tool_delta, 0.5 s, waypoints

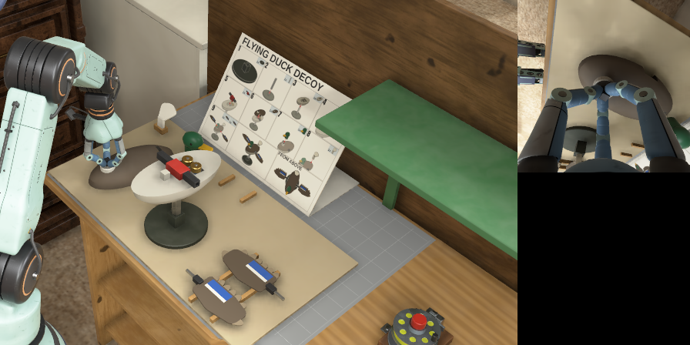R -304 1203 1375, 1 100 1, 80 -1 60, 6, tips 0 -10 143, 11 5 143, -10 4 143. Base. Camera 1268, 4 66 75, 100 -6 0

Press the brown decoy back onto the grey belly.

R500500496501499500520t500523484i467483471m532484472 B500500500
